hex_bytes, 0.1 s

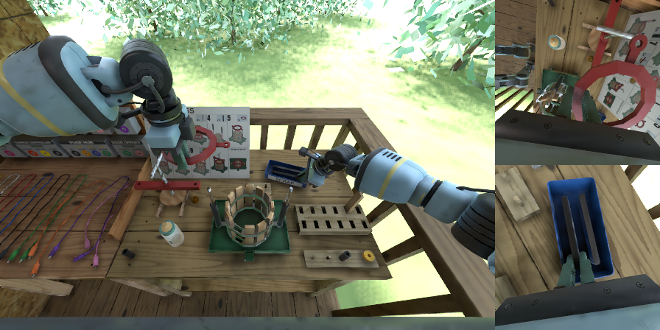R 208 567 433, -34 89 30, 30 -19 93, 10. L -155 315 294, 1 100 0, 0 0 100, 17. Base. Head 0 48. Camera 589, 0 75 67, 100 0 0

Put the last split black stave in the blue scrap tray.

800800800800800800EC0800800800800800800FEF800800800800800
